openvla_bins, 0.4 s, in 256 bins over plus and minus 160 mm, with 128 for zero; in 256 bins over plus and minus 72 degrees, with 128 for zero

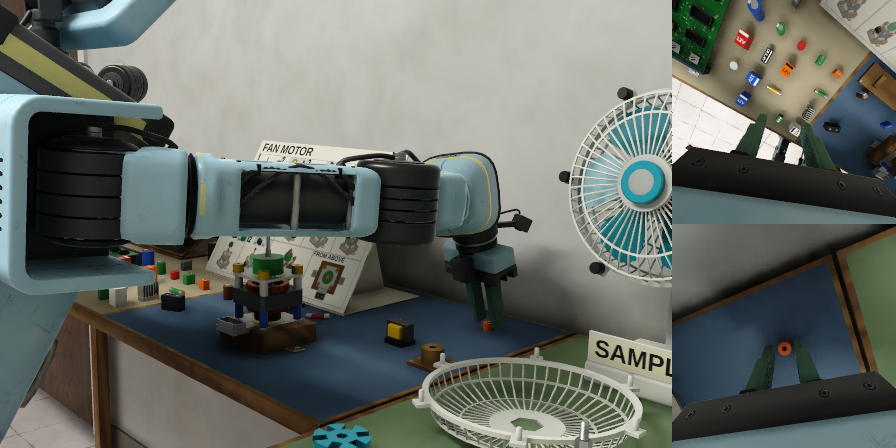R 240 146 1236, 20 93 31, 56 15 -82, 28. L -382 -41 1418, -2 99 17, 88 10 -46, 47. Base. Camera 371, 1 -99 -17

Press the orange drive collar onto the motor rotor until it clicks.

128 131 129 128 128 128 64 128 128 128 128 128 128 110 128 128 128
